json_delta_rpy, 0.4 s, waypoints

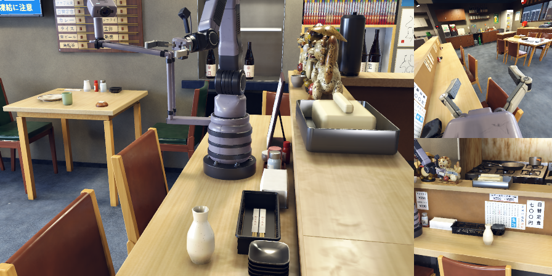R 418 -133 1229, 90 -43 -7, -42 -89 17, 92. Camera 1449 176 1319, -94 -17 -29, -18 98 -1

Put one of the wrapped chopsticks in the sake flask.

{"arm": {"position": {"x": 0.1, "y": 5.0, "z": -6.0}, "rotation": {"roll": -2.4, "pitch": 2.1, "yaw": 1.5}, "grip": 0.56}}
